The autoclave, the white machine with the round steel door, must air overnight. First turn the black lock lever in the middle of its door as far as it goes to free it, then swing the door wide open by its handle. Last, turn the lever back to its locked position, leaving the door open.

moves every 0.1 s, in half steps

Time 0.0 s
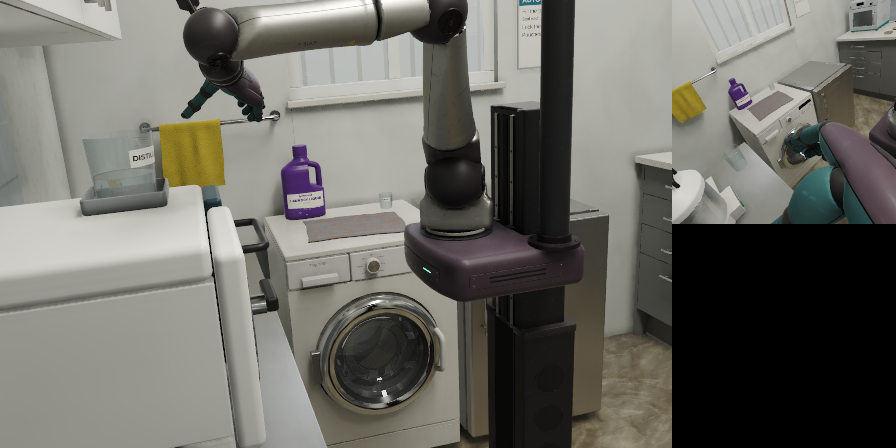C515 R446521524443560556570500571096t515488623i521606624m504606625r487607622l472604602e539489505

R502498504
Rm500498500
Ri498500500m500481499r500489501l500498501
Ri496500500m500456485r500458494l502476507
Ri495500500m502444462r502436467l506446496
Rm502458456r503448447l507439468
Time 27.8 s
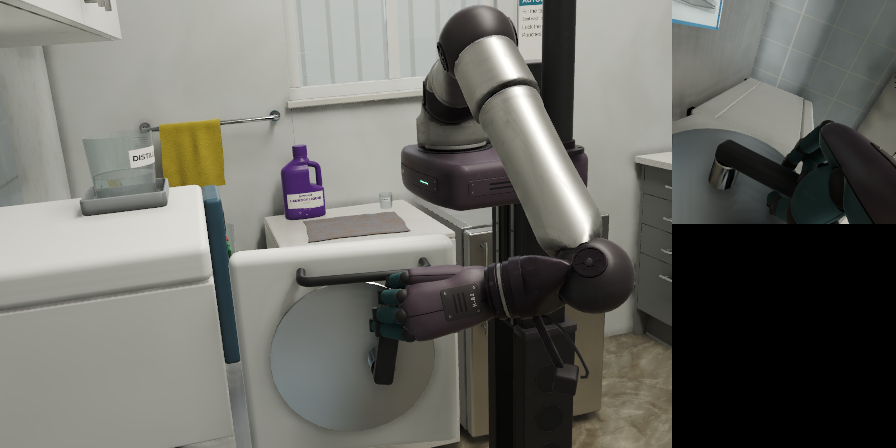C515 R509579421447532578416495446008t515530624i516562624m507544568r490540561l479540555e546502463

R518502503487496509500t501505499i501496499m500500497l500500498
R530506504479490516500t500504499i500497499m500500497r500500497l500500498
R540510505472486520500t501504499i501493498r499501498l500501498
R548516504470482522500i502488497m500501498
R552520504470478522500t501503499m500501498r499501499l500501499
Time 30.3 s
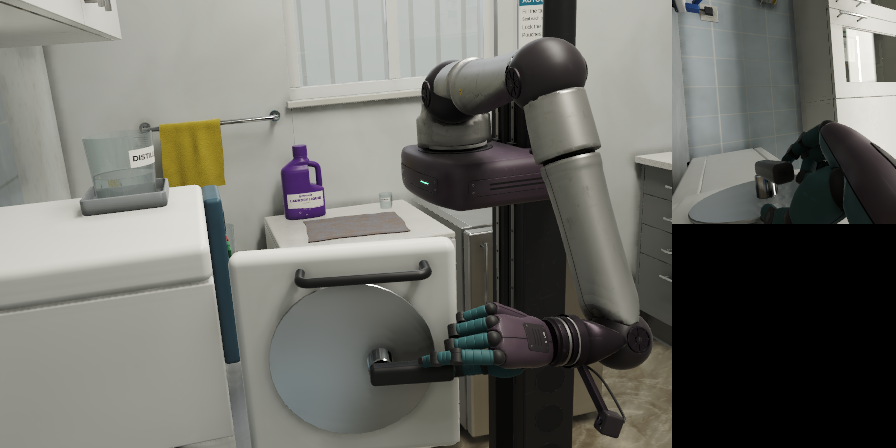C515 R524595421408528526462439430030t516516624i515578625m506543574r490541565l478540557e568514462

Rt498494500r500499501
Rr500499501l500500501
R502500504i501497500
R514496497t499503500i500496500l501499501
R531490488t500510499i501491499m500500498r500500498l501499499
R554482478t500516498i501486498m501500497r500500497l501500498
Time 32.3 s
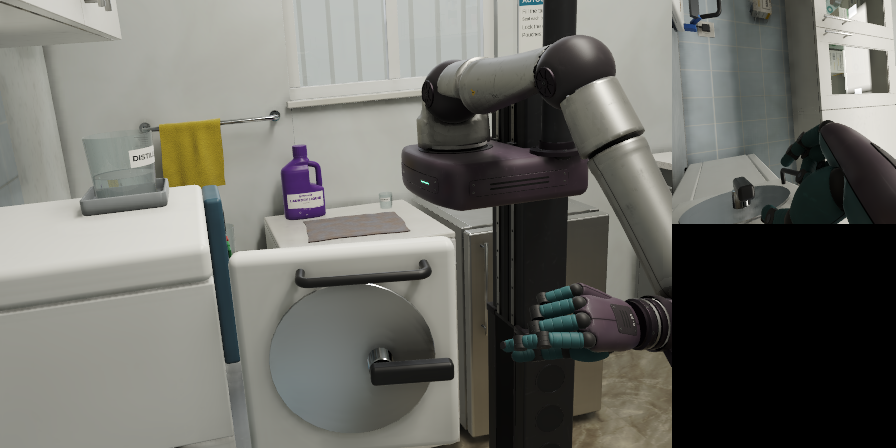C515 R546588414408528526462440430029t515516624i515578625m506543574r490540566l478539560e578514464

R498500502
hold
hold
hold
hold
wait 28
done
